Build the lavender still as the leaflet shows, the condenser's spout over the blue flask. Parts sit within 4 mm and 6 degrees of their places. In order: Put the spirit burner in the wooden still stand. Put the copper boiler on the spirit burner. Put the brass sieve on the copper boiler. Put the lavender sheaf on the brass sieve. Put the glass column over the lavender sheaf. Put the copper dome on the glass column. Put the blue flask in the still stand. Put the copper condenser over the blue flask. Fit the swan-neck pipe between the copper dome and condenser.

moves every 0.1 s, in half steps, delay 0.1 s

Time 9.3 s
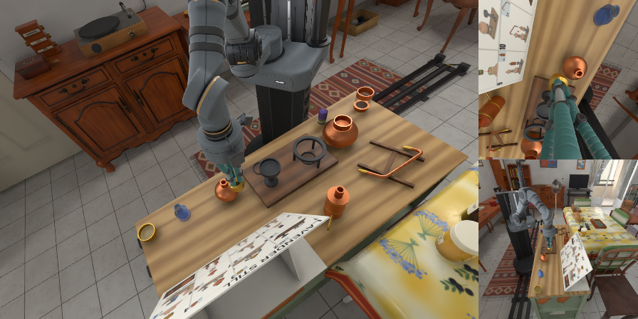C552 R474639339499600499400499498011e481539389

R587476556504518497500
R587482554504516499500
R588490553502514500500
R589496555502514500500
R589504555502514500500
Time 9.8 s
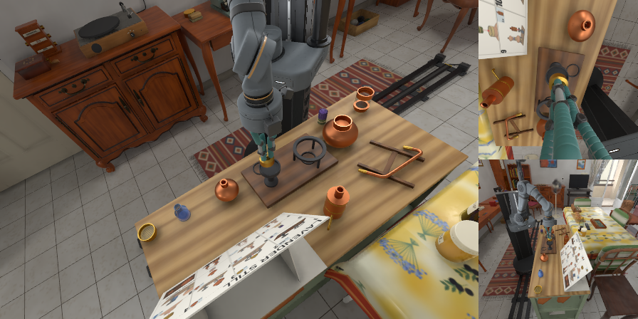C552 R498635354500600499401500513011e494530403

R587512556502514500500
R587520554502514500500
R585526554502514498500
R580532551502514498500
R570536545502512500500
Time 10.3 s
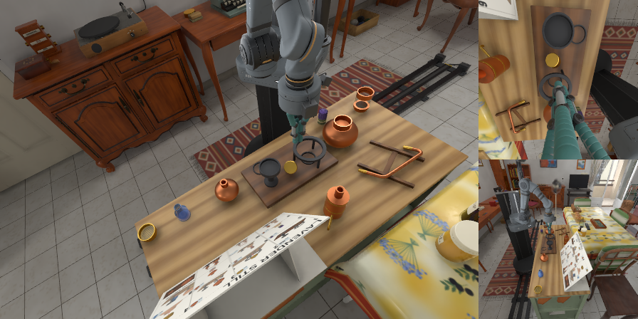C552 R524641370500600500404500528002e509527411

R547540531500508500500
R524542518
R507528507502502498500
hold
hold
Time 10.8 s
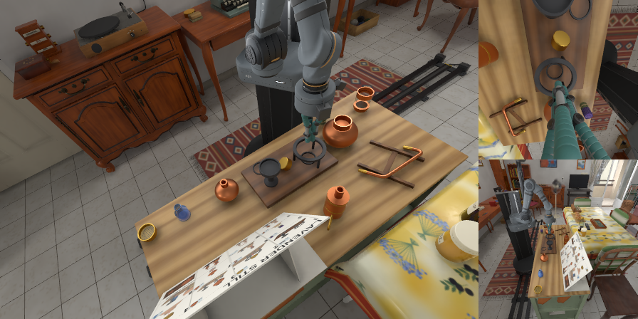C552 R531649375500600500405500532002e515529407

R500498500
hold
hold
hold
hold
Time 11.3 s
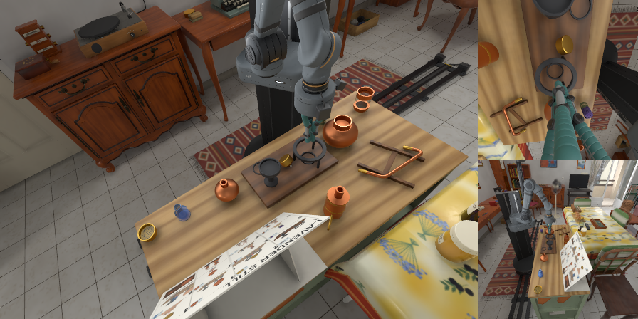C552 R531649375500600500405500532002e515529407

hold
hold
R485506495499510496540
R467514488498520492540
R454520485498528490540
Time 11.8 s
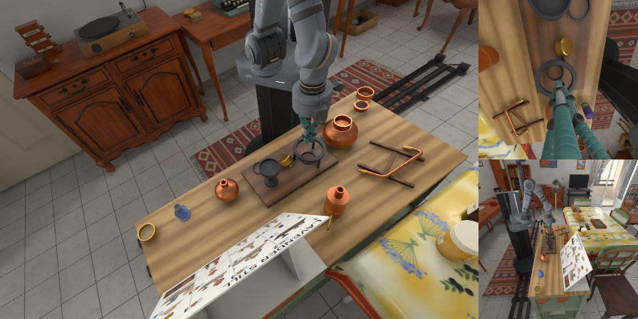C552 R528650373503600500408503539009e512529406

R448522484498532488540
R447522482497532486540
R448520484498532488537
R456516486498526490500
R469512490498518492500
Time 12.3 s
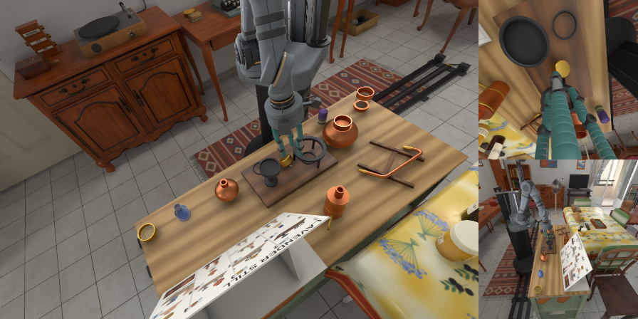C552 R514656369514599495424513563052e500531401

R485506495499510496500
hold
hold
hold
hold
